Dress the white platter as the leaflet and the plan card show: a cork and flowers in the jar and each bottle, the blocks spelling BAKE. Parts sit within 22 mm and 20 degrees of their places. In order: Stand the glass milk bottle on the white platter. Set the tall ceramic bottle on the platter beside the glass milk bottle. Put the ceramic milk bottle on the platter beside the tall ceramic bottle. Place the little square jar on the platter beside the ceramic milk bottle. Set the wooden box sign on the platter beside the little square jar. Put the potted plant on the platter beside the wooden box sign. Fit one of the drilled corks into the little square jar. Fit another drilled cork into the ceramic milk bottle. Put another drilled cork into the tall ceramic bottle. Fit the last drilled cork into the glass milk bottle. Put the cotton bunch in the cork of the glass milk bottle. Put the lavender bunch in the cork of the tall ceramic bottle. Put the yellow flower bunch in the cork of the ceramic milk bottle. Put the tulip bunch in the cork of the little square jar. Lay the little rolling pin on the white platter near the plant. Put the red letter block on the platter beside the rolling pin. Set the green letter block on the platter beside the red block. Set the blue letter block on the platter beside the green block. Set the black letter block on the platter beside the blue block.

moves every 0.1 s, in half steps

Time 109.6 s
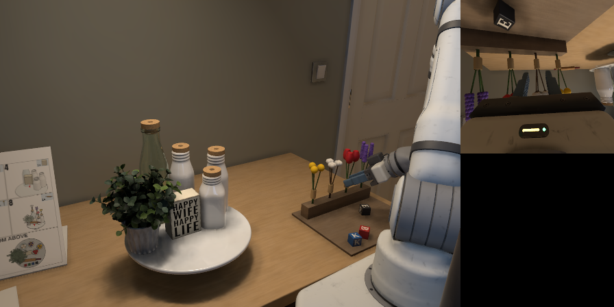C521 R587615489436557552437500422034e612494431

R485516511
hold
hold
hold
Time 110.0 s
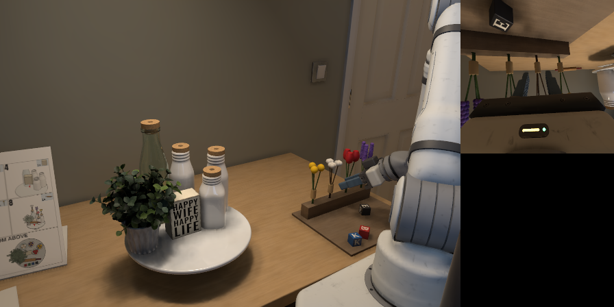C521 R585617490436556552437500422034e611495434

hold
R486508513
R472518524
R465526529
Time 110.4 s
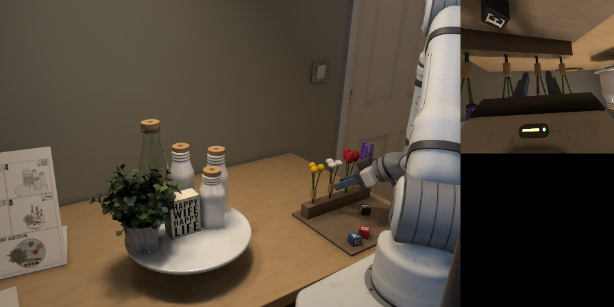C521 R581619494436556552437500422034e610497437

R466526527
R473520519
R483514515
R493508508
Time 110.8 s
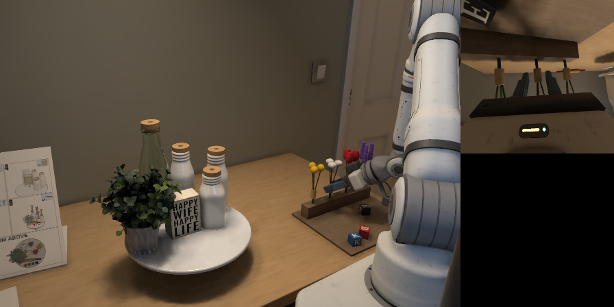C521 R576623498436556552437500422034e607501442

hold
hold
hold
R500500500501500502474
hold
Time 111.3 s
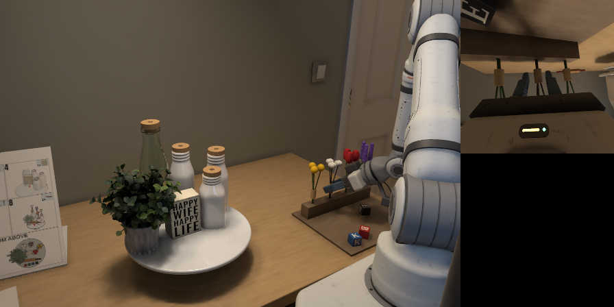C521 R576623498436556552437500422034e607502443

hold
hold
hold
hold
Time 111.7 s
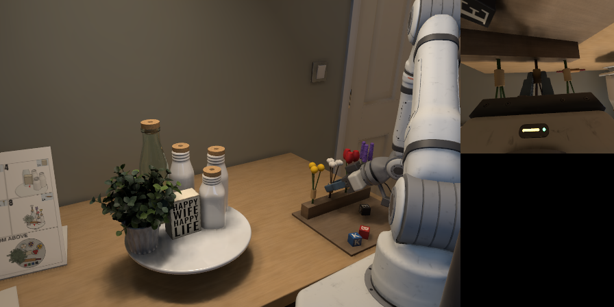C521 R576624498435556552437500422015e607502443

hold
hold
R500488500
R500468500
R499454498
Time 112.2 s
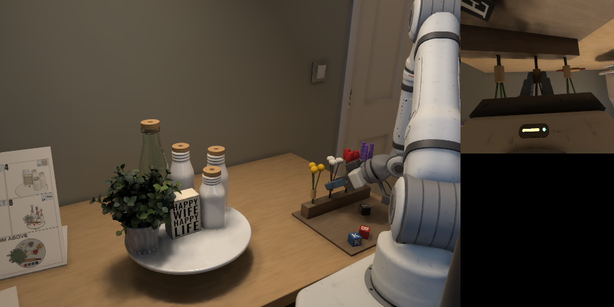C521 R576621498435556552437500422015e606499441

R500448500
R501446502
R501444502499500498500
R500442500499502498500
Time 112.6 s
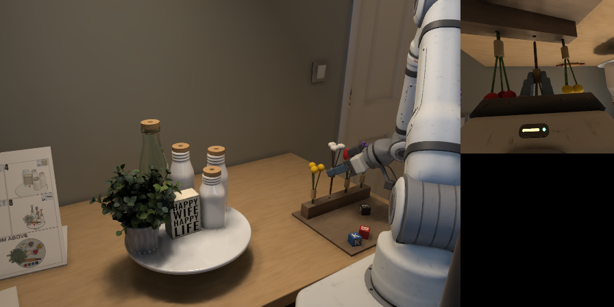C521 R576609498436556552437500422015e603491431

R497438499497502497500
R494428501496502495500
R493416503496502495500
R484406503496502495500
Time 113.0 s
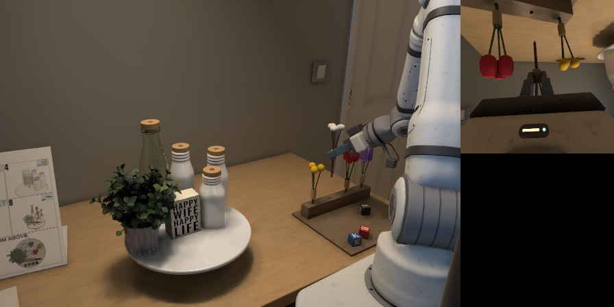C521 R575594498438559552436500424015e596483417

R475400503496502495500
R461402501497504495500
R449408499497504495500
R437414496497502497500
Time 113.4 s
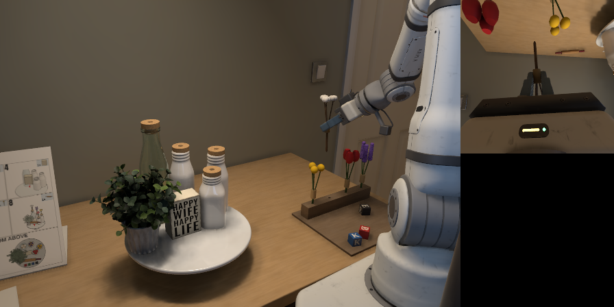C521 R567573498442563552434501425015e588476398

R428422492497502497500
R423426487497504497500
R421430481
R418434480499502498500
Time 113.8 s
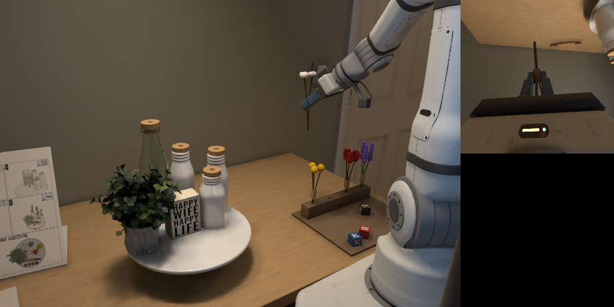C521 R551557495445566551432500427015e584474384

R417438477499502498500
R415438473498502501500
R413440470498504501500
R413442470
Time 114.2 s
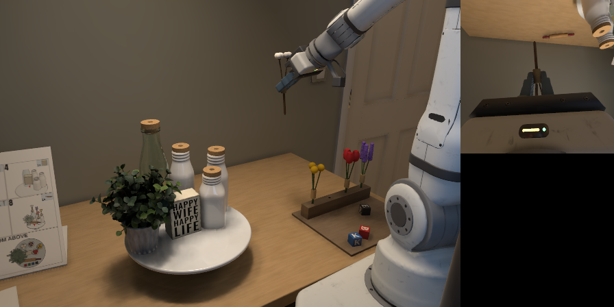C521 R532544489447567552430500428015e585474374

R414444467501502502500
R416446466501502502500
R415450464501502502500
R415452464502502504500
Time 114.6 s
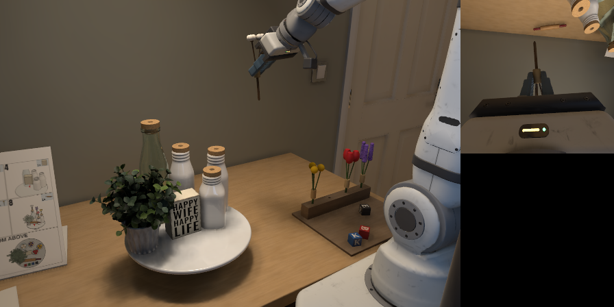C521 R514532482448566553429501430015e587474371

R415456464502502504500
R415460460502502504500
R413464459502502504500
R410468458502502504500
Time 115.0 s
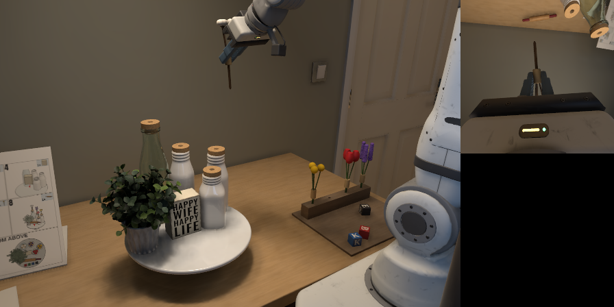C521 R496524474447564556428500431015e588474373

R407472455502502504500
R406482453504502505500
R405492451505502506500
R405506451505502506500
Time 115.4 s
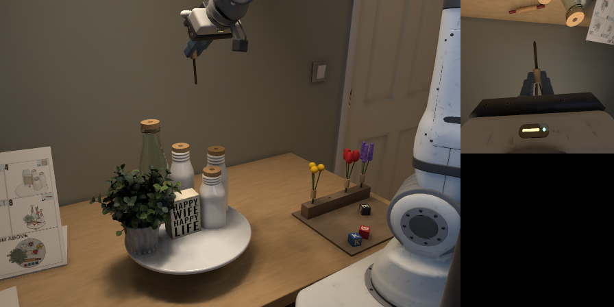C521 R476520464447561558426500433015e583473378

R406522453505502506500
R414540458505502506500
R428556463505502506500
R448562473505502506500
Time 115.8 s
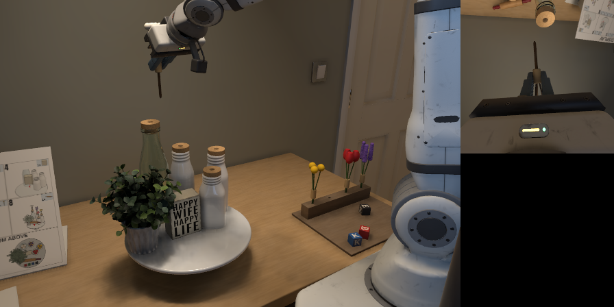C521 R457527455446557562425500434015e572474382

R468556484504500505500
R485540491503500503500
R497518497
R500504500
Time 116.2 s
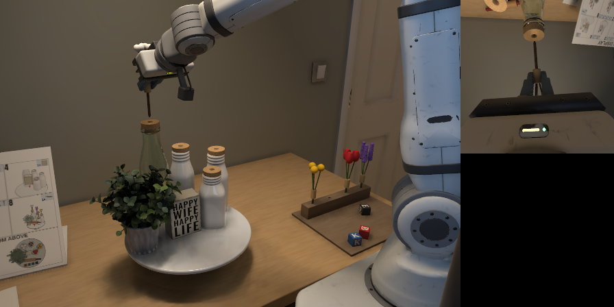C521 R453536453445554564424500434015e567475384

hold
hold
hold
R501508502
R502518504
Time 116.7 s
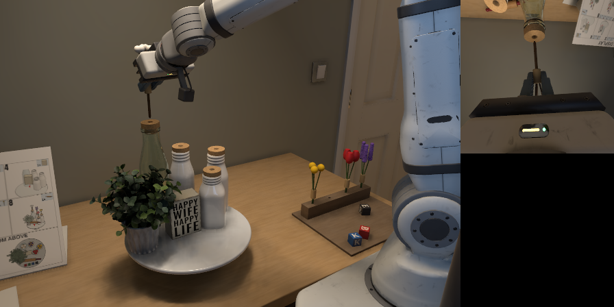C521 R453537453445554564424500435015e567475384

R501524502499500498500
R500526500
R500534500
R500546500
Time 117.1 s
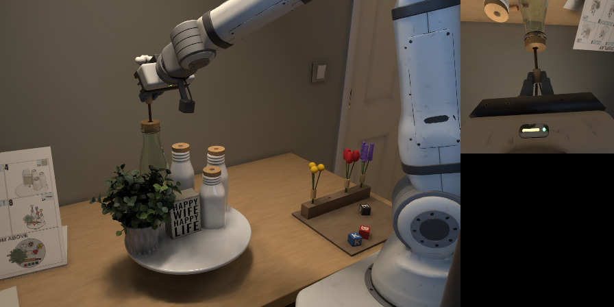C521 R453544453445555563424500435015e565476385

R500550500
R500546500
R502536499
R502526499
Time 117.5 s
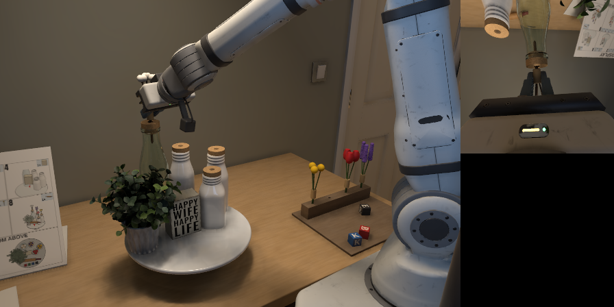C521 R453553453445555563424500435015e561477386

hold
R500504500
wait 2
R501500502500500500513
hold
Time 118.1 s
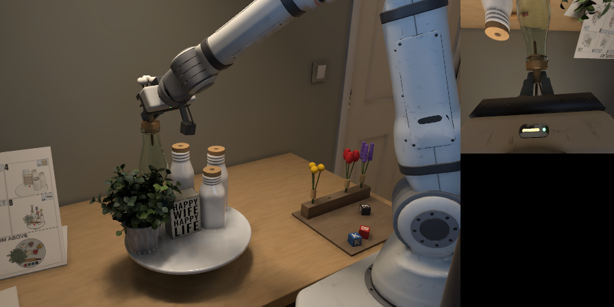C521 R453554453445554564424500435015e560477387

hold
hold
hold
hold
